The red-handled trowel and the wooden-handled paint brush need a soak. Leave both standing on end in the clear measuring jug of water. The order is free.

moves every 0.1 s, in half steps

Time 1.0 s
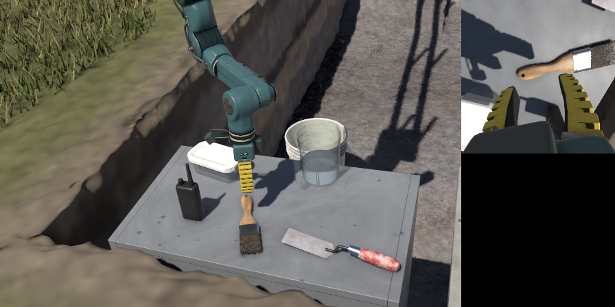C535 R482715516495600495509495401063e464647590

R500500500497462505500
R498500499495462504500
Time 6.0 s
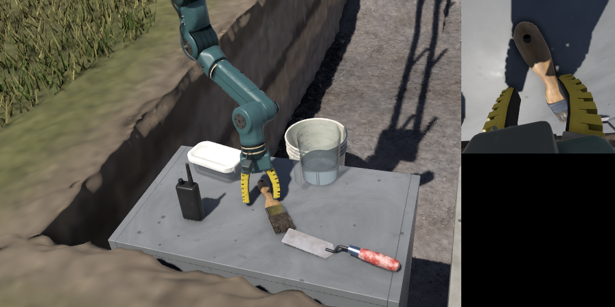C535 R490734519504596473600497504061e458648596

hold
R495482504503500504500
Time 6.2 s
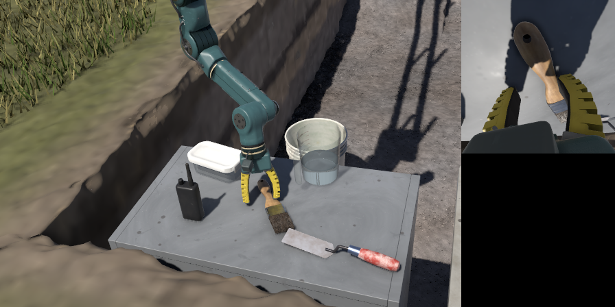C535 R490734520504596473600497504061e458648596

R501450503502498501500
R512422511499486502500
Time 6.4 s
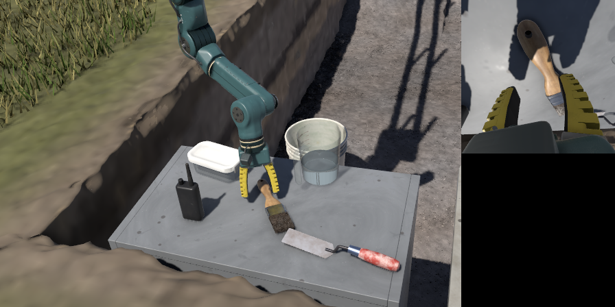C535 R491727520504596473600497505063e456647598

R515420531500476504500
R513450548502474505500
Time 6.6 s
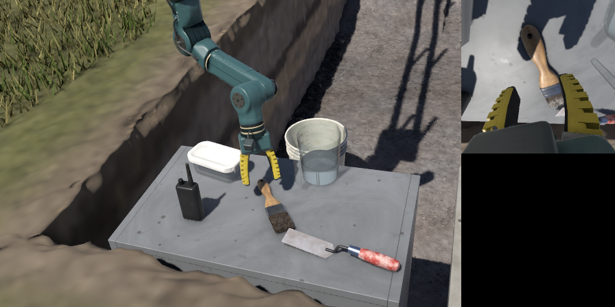C535 R492719524505596473599499515063e453646601

R515480544503480504500
R509496530502488501500
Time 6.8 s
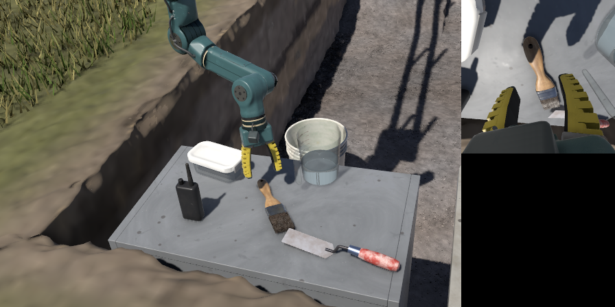C535 R494718529505597474598500522063e449644603

hold
hold
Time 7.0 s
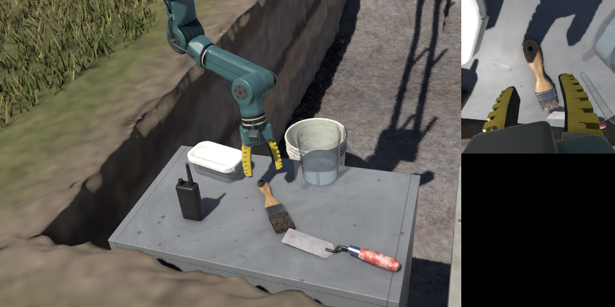C535 R494718529506596474597500523063e448644603

hold
R502528496
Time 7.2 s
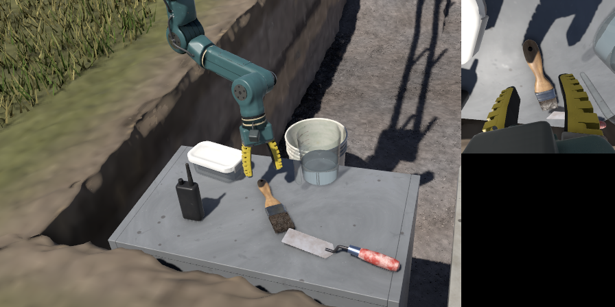C535 R494718529506596474597500523063e448644603

R503556495
R501566494
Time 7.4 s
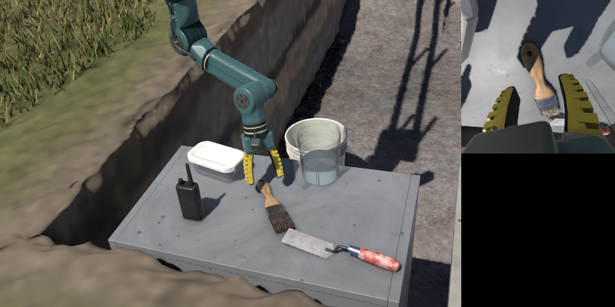C535 R494726529506597475597500523063e450645602

R501558494
R501546494500500500500
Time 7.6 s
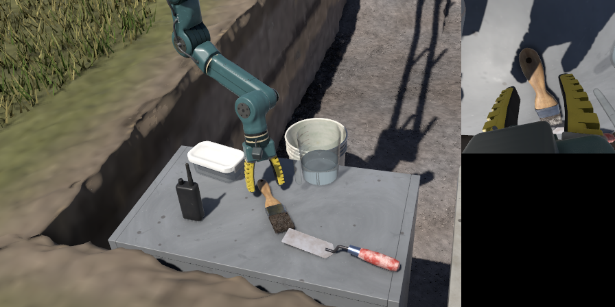C535 R494732528506597475597500523063e452646600

R500534496
R501520498
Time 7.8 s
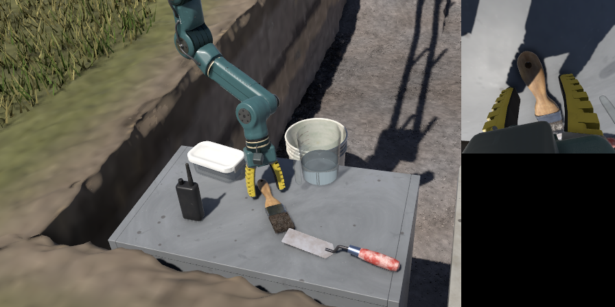C535 R494735527506597475597500523063e454647598

R500512500
R500506500
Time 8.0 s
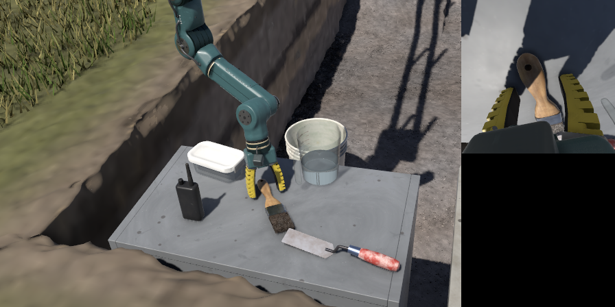C535 R494736527506597475597500523063e454647598

hold
hold
R500502500502500501490
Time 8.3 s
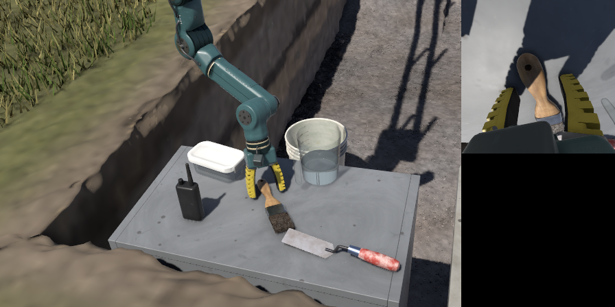C535 R494736527506597475597500523063e454647598

R500502500502500501490
R500502500500500500490
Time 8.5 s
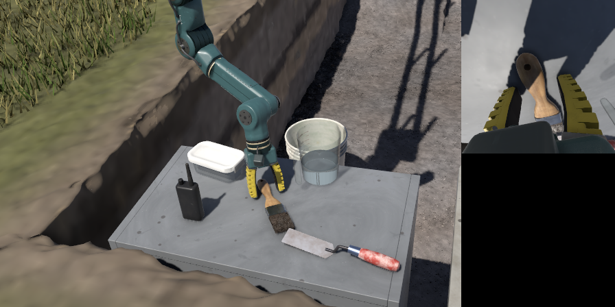C535 R495736527506597476597500523055e454647598

R500502500500502500490
R500502500500500500490
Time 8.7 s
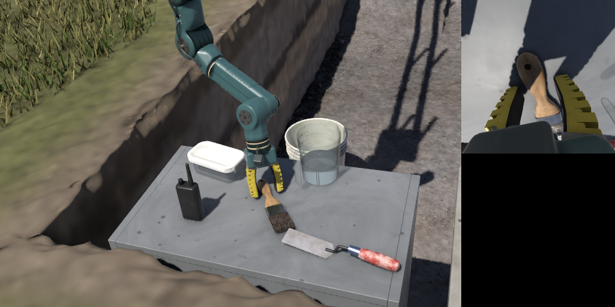C535 R494735527505597476598500522047e454647598

R500502500500500500460
R500502500500500500490
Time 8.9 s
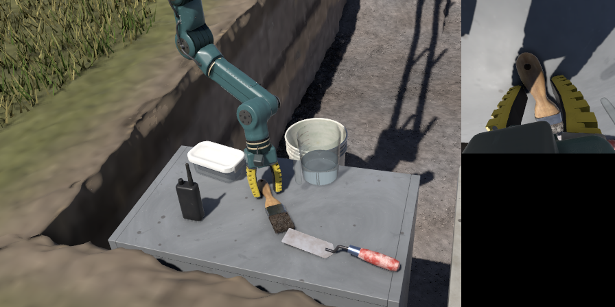C535 R494735527506597475597500522040e454647598

R500502500500500500460
hold
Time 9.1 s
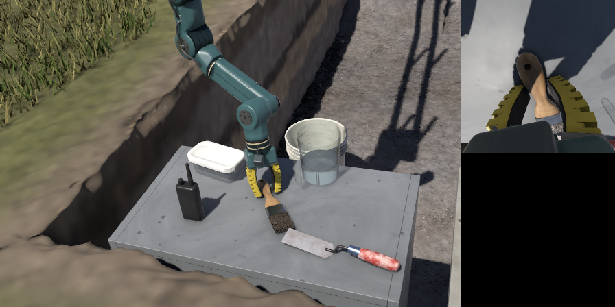C535 R495736527506597476597500522029e454647598

hold
hold
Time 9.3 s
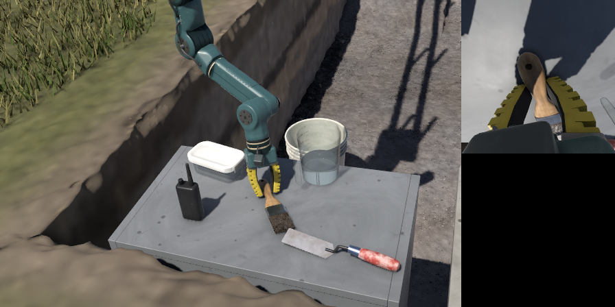C535 R495735527506597475597500522025e454647598

hold
hold
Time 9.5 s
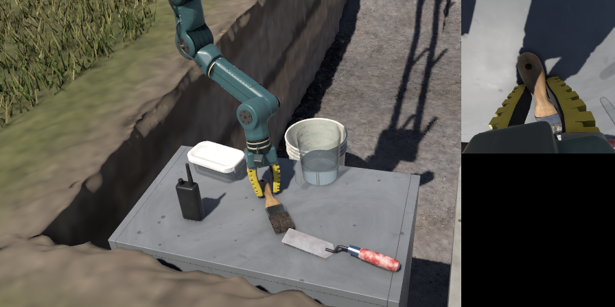C535 R495735527506597475597500522024e454647598

R500500500
hold
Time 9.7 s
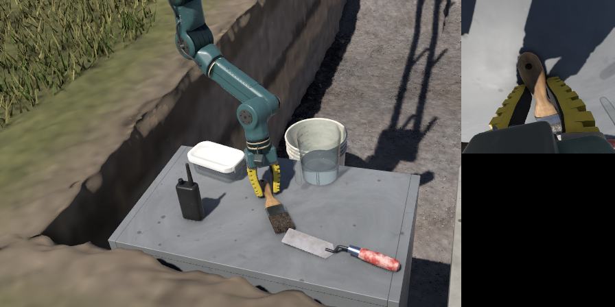C535 R495735527506597475597500522024e454647598

hold
hold
hold
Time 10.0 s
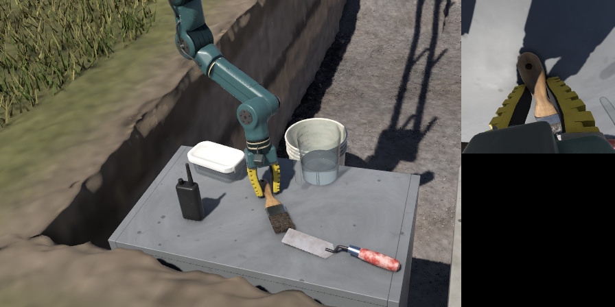C535 R495735527506597475597500522024e454647598

R501476503502506496500
R503452506502514492500
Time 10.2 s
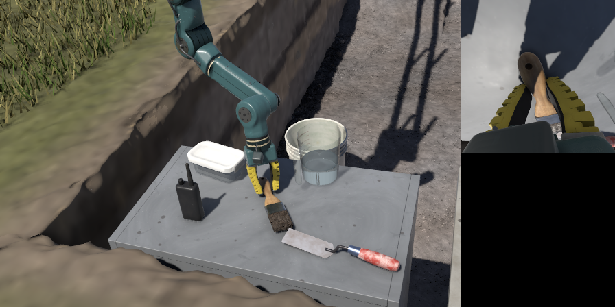C535 R495732528507597476598498519024e454647598

R510436507502522488500
R517432511503530486500
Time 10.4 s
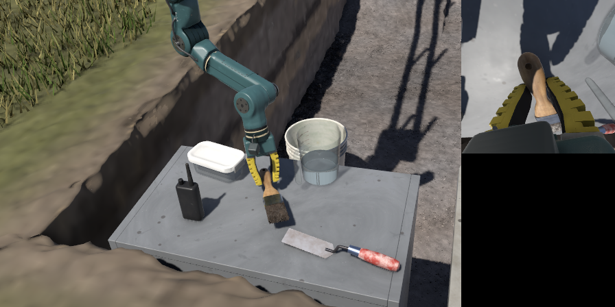C535 R496725529509597476599493510024e451646601

R518434512504534484500
R518440512505536482500
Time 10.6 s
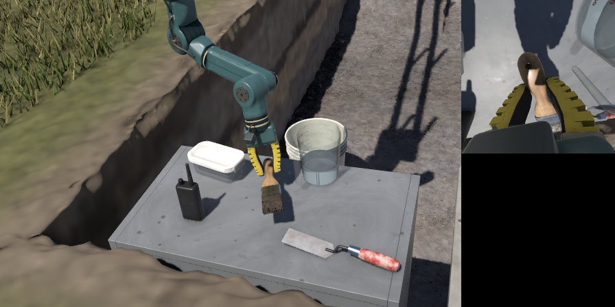C535 R498718530512596476599487496024e449644602

R518446509505534482500
R518450509506534480500
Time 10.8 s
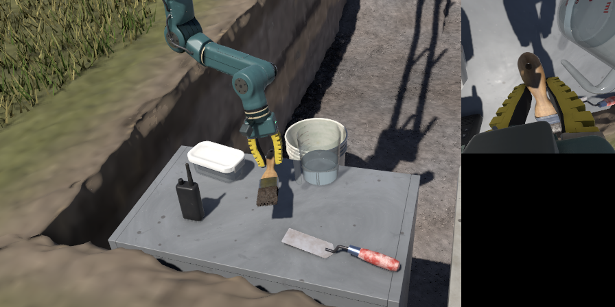C535 R499713531514596476597482487024e447643603

R516454508508532481500
R514456508509532480500
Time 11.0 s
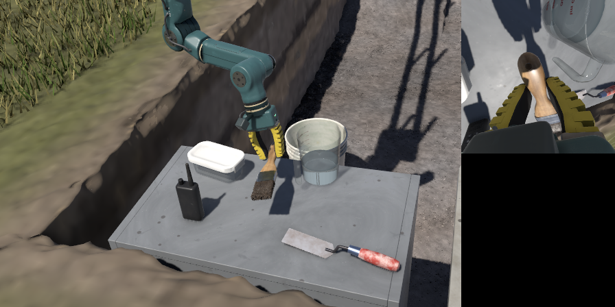C535 R502707532519595476592474471024e445642605

R515458506510532478500
R511460506510530478500
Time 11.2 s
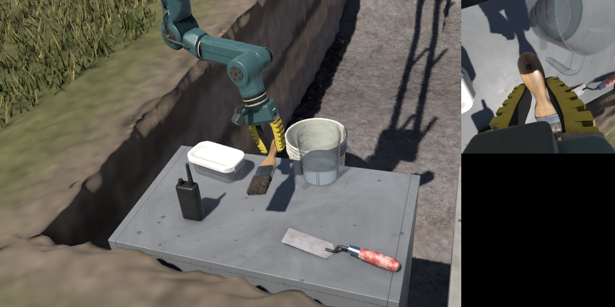C535 R503702533525594477585468459024e445642606

R511460501509528475500
R510462503511526474500
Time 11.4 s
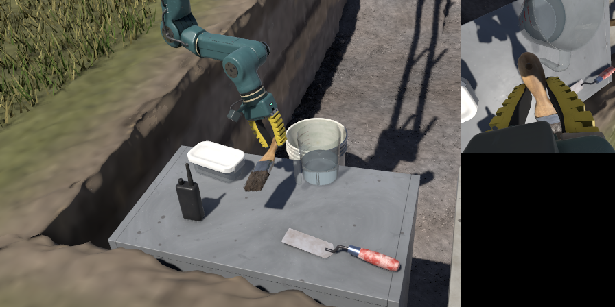C535 R504698533531592478577462449024e444641608

R509464500512524473500
R508466498515522472500
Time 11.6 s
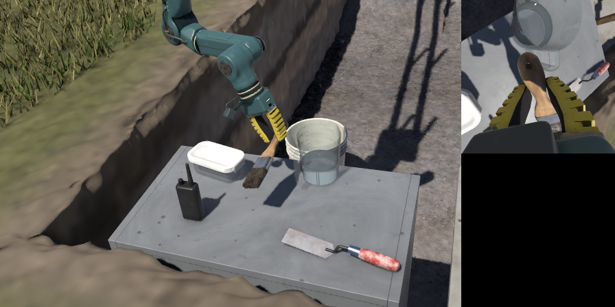C535 R505694533539590479568457441024e444640610

R508466498516520470500
R510464498516520470500
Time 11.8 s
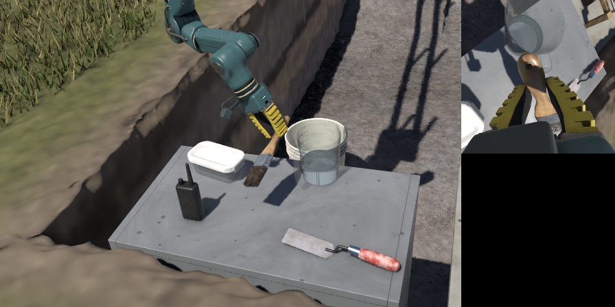C535 R506691533547586482558454433024e447640612

R512464499518518471500
R514460499520518472500
